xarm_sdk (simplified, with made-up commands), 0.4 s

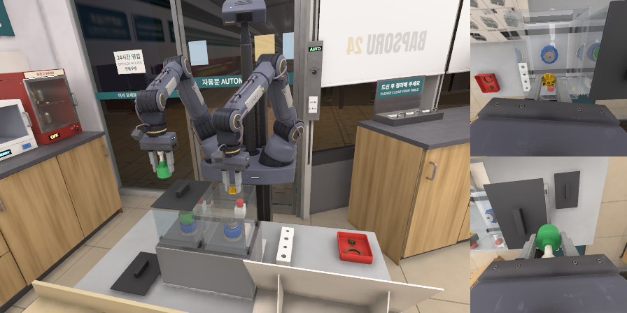R 539 -174 1119, 0 0 -100, 0 -100 0, 47. L 529 60 1057, 0 0 -100, -13 -99 0, 28. Base. Camera 1234 289 1460, -89 -27 -37, -26 96 -7
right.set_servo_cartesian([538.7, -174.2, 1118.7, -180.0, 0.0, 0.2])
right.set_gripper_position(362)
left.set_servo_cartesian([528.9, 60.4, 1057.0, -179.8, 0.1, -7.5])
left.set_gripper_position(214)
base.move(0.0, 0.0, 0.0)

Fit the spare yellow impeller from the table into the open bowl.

right.set_servo_cartesian([539.2, -174.2, 1118.5, -180.0, 0.1, 0.2])
right.set_gripper_position(249)
left.set_servo_cartesian([557.1, 56.5, 1020.5, -180.1, 0.0, 0.2])
left.set_gripper_position(145)
base.move(0.1, 0.0, 0.0)
